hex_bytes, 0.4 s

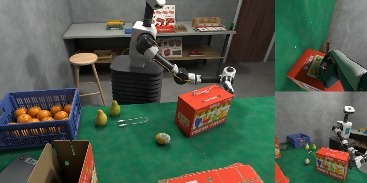R 498 680 933, -78 48 -40, 45 -2 -89, 0, tips 18 37 105, 19 58 107, 6 45 63, -10 43 56, -22 42 51. Base. Camera 781, 0 55 84, 100 0 0

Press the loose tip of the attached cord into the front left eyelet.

67A80B73B7F880B810FFF800800800800800800800800800800800800800800800800800800
